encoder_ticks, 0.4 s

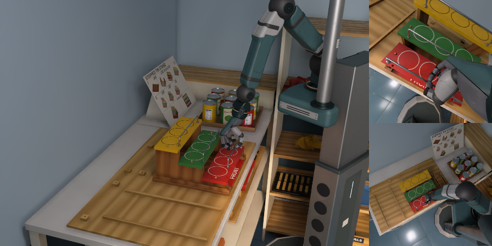R joints -70 37 128 0 51, 167 404 126, -49 1 -87, 80 40 -45, 0, tips 18 38 106, 20 53 108, 7 45 62. Torso joints 805. Base. Camera -896 1641 969, 68 -61 -41, -67 -75 1
1248,2469,3502,2047,2628,0,18,38,106,20,53,108,7,45,62,805,0,0,2048

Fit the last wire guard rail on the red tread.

1243,2496,3489,2032,2632,0,20,48,100,21,43,102,7,45,62,805,0,0,2048
